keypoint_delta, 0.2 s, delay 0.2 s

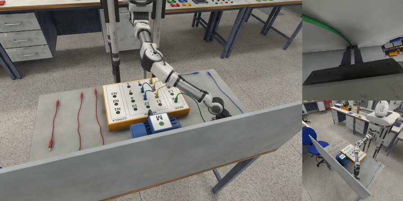R 447 731 398, 58 63 -51, 67 -1 75, 10. Base. Camera 746, 4 74 67, 100 -5 0

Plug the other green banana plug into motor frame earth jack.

R483444524488512505476512487 B500500500
